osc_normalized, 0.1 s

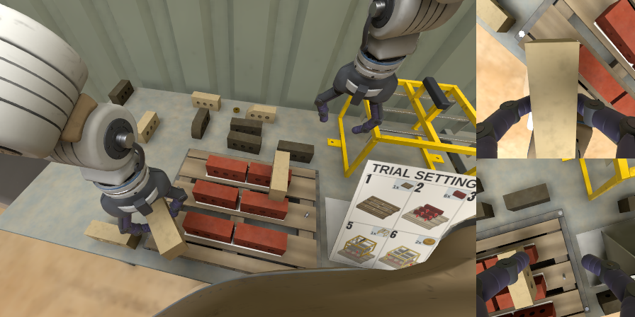R 329 -339 305, 15 -17 -97, -75 -66 0, 53, tips 0 -35 145, 0 34 146. L 265 72 232, 1 0 -100, 27 -96 0, 33, tips 0 24 145, 0 -26 146. Base. Camera 86 -25 612, 57 -19 -80, -31 -95 0

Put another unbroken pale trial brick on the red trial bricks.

[0.000, 0.000, 0.000, 0.000, 0.000, 0.000, 0.16, 0.000, 0.000, 0.000, 0.000, 0.000, 0.000, -0.004, -0.003, 0.001, 0.000, 0.000, 0.000, 0.71, 0.000, 0.000, 0.000, 0.000, 0.000, 0.000, 0.000, 0.000, 0.000]
